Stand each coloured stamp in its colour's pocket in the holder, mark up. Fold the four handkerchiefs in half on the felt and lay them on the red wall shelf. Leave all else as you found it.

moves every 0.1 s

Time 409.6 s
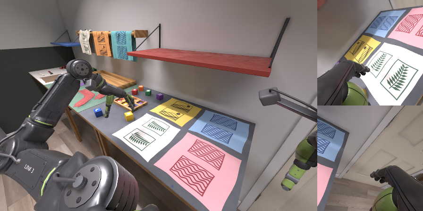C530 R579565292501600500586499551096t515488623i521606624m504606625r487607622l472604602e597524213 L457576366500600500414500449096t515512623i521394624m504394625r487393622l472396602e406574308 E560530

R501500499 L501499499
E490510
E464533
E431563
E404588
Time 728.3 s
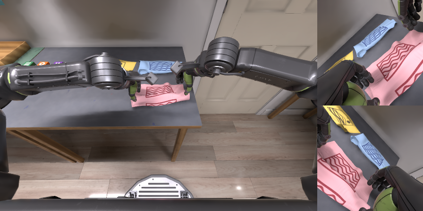C552 R526587343499600503471496596051t515514624i521580625m504580625r487581622l472583610e606551296 L477593337500600504490504401033t514477624i521429625m504429626r487429622l473427609e398550300 E500552

R500501497 Lm500501499r500501500l500501500
R501503496 L500501497t501499500i500501500
R501505496 L500502496499500500500t501500500m500501500
R500507496 L500503496t501496500i500503500m500501500r500501500
R500509496 L500504496t500501500i501500500m500499500
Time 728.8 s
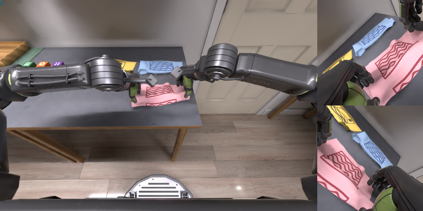C552 R526590342499600503471496596051t515514624i521580625m504580625r487581622l472583610e607552296 L477594336500600503490503401030t515475624i521431625m504431625r487430622l473428609e398551300 E500552

R500510496 L500505497t500496500i500502500m500501500
R500510497500499500500 L500506498t500501500i500499500m500500501
R500509498 L500505498
R500507499 L500504498
R500504499 L500502499m500500499
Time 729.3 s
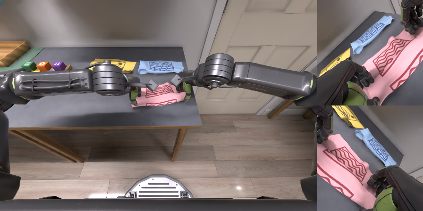C552 R526596341499600503470497595051t515514624i521580625m504580625r487581622l472583610e608555295 L477598335500600503490503401031t515476624i521430625m504431626r487430621l473428609e398553300 E500552

R500502499 L499501499i500501500
R500501499
L500500499
hold
hold
Rt500505500i500495500m500495500r500495500l500496500
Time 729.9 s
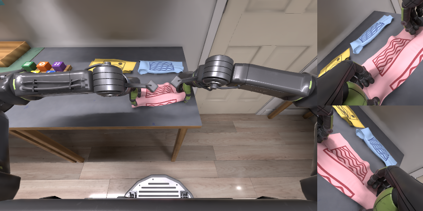C552 R526596341499600503470497595051t515514624i521580625m504580625r487581622l472582610e608556295 L477598335500600503490503401030t515476624i521431625m504431625r487430621l473428609e398553300 E500552

hold
Rt500505500i500495500m500495500r500495500
Rt500507500i500497500m500499500l500497500
Rt500499500i500499500
Rt501506499i500496500m500498500
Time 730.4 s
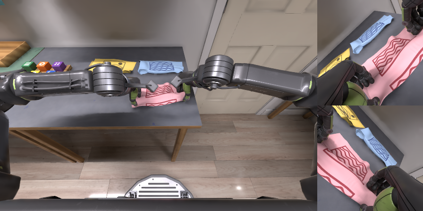C552 R526596341499600503470496595039t515520624i521574625m504575625r487575622l472577610e608556295 L477598335500600503490503401030t515476624i521431625m504431625r487430621l473428609e398553300 E500552

Rt500504500i500495500m500495500r500494500l500496500
Rt500504500i500495500
Rt500499500i500499500m500498500r500494500l500495500
Rt500509498i500495499m500497499r500494499l500493500
Rt501519495i500490498m500495499
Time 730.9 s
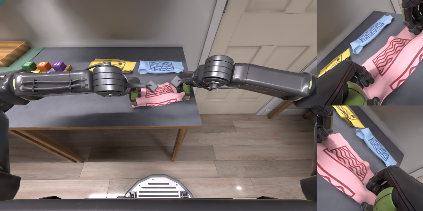C552 R526596341499600503470496595025t515528623i521567625m504569625r487566622l472569610e608556295 L477598335500600503490503401030t515476624i521431625m504431625r487430621l473428609e398553300 E500552

Rt503529491i499485496m500492498
Rt503524491i499486496m500492498r500498500l501497500
Rt502515494i500490497m500493498r500496500l501496500
Rt501512495i500490497m500495499r500495500l500495500
Ri500489497m500495499l500496500
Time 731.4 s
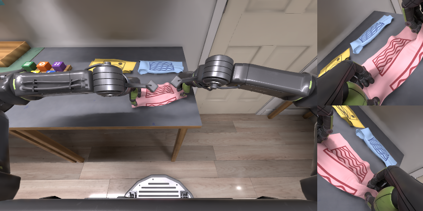C552 R526596341499600503470496595000t517546619i521560624m504561623r487561621l472563610e608556295 L477598335500600503490503401030t515476624i521431625m504431625r487430621l473428609e398553300 E500552

Rt501513494i499487496m500495499r500496500l500496500
Rt501514494i499486496m500495499
Rt501515493i499486495m500495499r500497500l500497500
Rt501516493i500485495m500495499r500497500l500497500
Rt501517492i500484494m500494498
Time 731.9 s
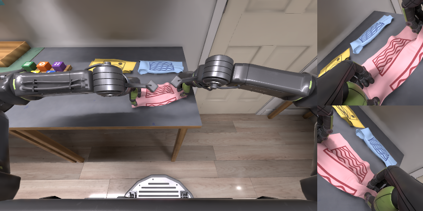C552 R526596341499600503470496595000t517545620i521559625m504558624r487556621l472558610e608556295 L477598335500600503490503401030t515476624i521431625m504431625r487430621l473428609e398553300 E500552

Rr500498500 L500499499499500500500
Rt501518492i499483494m501494498r500498500l500498500 L500500500498500500500
Rm501494498 L500501500498500500500
Rt501518491 L500502499
Rt501519490i497482493m500492497r500498500l500498500 L500502499
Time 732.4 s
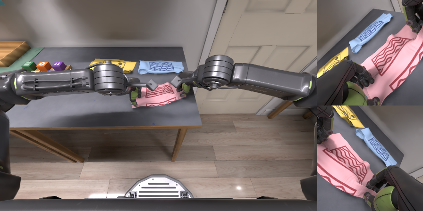C552 R526596341499600503470496595000t518545621i523559626m504558625r487554621l472556610e608556295 L477599335500600500490500400030t515476624i521431625m504431625r487430621l473428609e398553300 E500552

Ri497481493 L500502499
Rt501520490 L500502499
L500502499
Rt502521490i500480492m501493497r500499500l500499500 L500502499
hold
L500502500
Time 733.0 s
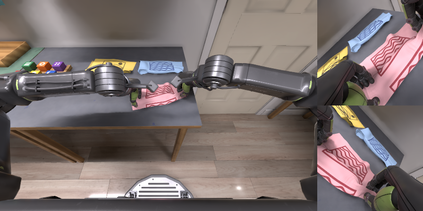C551 R526596341499600503470496595000t517545622i521559626m505557625r487552621l472554610e608556295 L477600335500600500490500401031t515476624i521431625m504431625r487430621l473428609e398554300 E500552

Rm500492496
Lm500499500r500502500l500503500
Rt501521489 L499502499t500496500i500503500m500501500r500506500l500506500
Lt501492499i500504499r500505500
Lt501490499i500505499m500502500
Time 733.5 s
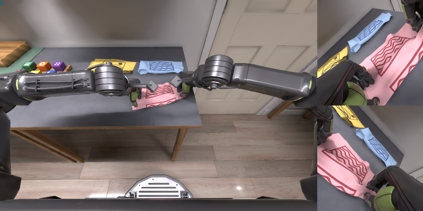C551 R526596341499600503470496595000t517545622i521559626m504557625r487551621l472553610e608556295 L477600335500600500490500401028t515475624i521434625m504431625r487435622l472433609e398554300 E500552

Lt501486497i500506498m500503499r500502500l500502500
Lt501486497i500505499m500503499l500502500
Li500505499m500504499r500502500l500503500
Lm500503500r500503500
Lt500499500i500502500l500502500
